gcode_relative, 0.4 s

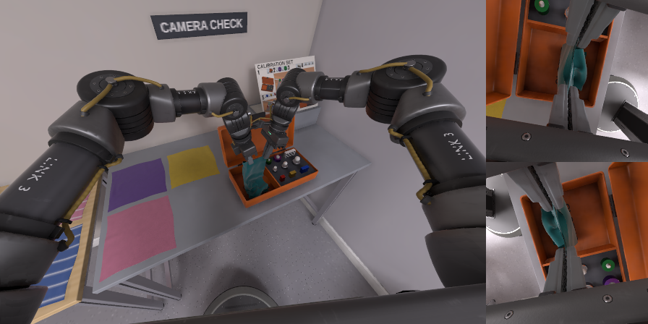R 606 -143 198, -9 24 -97, 95 31 -1, 3. L 581 -74 197, 7 -25 -97, -95 -31 1, 2. Base. Head -5 46. Camera 130 -7 661, 69 -6 -72, -9 -100 0

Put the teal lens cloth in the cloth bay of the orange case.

T1 G91 G1 X28.3 Y10.4 Z-32.9 A0.2 B-0.5 C0.1 S5.9
T2 G91 G1 X28.3 Y10.8 Z-32.3 A0.1 B-0.7 C0.0 S0.0
